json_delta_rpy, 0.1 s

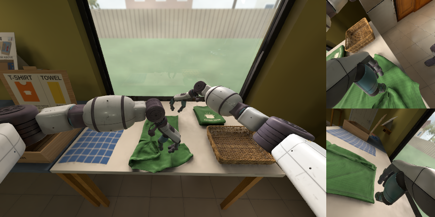R 938 -103 79, 7 18 -98, 32 93 20, 28, tips 21 34 153, 30 83 155, 6 82 155. L 592 -16 64, -1 26 -96, -2 96 26, 27, tips 21 -34 153, 30 -81 155, 6 -82 155. Base. Head 0 35. Camera 232 0 581, 82 0 -57, 0 -100 0

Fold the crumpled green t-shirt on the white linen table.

{"right": {"position": {"x": 0.8, "y": -1.4, "z": -1.7}, "rotation": {"roll": -0.2, "pitch": 0.5, "yaw": 0.0}}, "left": {"position": {"x": 2.0, "y": -14.8, "z": 3.3}, "rotation": {"roll": -1.5, "pitch": 0.1, "yaw": 2.0}}}
